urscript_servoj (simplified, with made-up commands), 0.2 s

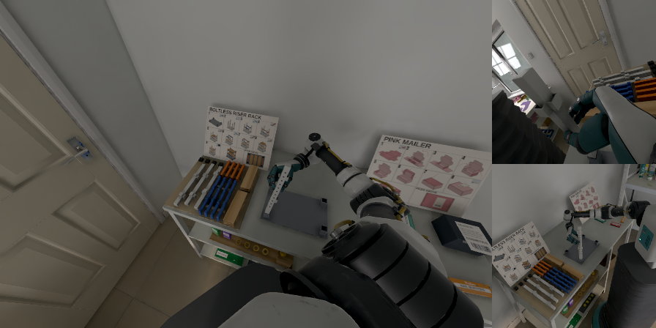R joints 8 57 75 131 -101 -22, 321 -356 192, -55 75 -38, 78 62 10, 15, tips 14 29 124, 24 59 125, 6 59 124, -10 43 56, -22 41 51. Torso joints 457. Base. Camera 59 -50 712, 60 -37 -71, -53 -85 0
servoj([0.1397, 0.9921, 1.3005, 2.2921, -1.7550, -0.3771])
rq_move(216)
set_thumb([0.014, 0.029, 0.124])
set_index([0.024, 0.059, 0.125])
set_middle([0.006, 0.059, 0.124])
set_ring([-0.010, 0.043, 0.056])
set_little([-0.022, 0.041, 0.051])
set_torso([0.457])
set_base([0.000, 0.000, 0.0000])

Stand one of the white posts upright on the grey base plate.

servoj([0.1186, 1.0053, 1.3567, 2.2746, -1.7148, -0.3562])
rq_move(255)
set_thumb([0.018, 0.051, 0.117])
set_index([0.022, 0.051, 0.123])
set_middle([0.006, 0.048, 0.119])
set_ring([-0.010, 0.044, 0.056])
set_little([-0.021, 0.041, 0.052])
